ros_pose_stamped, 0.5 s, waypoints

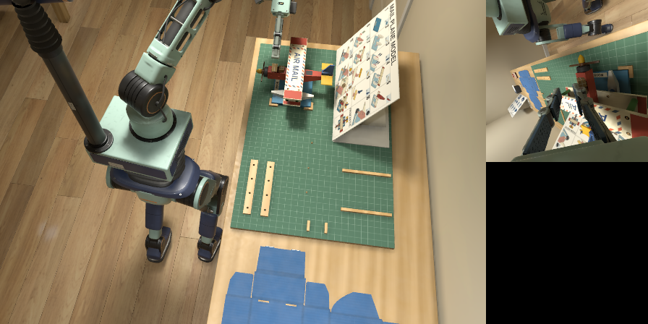R 393 -311 1039, -72 -9 -69, 68 9 -72, 28. Base. Camera -677 -508 2176, 48 14 -87, 27 -96 -1
pose: {position: {x: 0.3934, y: -0.3105, z: 1.0391}, orientation: {x: -0.607, y: -0.690, z: 0.296, w: 0.259}}
gripper: {position: 0.0278}
base: {forward: 0.0000, left: 0.0000, turn_left: 0.000}

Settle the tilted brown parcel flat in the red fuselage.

pose: {position: {x: 0.3919, y: -0.3110, z: 1.0396}, orientation: {x: -0.607, y: -0.690, z: 0.296, w: 0.259}}
base: {forward: 0.0300, left: 0.0029, turn_left: -0.002}
